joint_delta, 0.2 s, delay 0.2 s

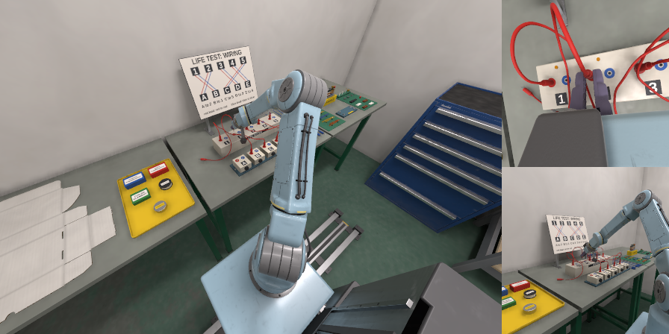R joints 51 42 36 100 -27 3 -7, 666 -240 977, 72 0 -70, 0 -100 0, 11. Torso joints 511. Base. Camera 3 137 1497, 54 -40 -74, -60 -80 0

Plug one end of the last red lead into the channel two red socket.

R481512472505510469511489 B500500500
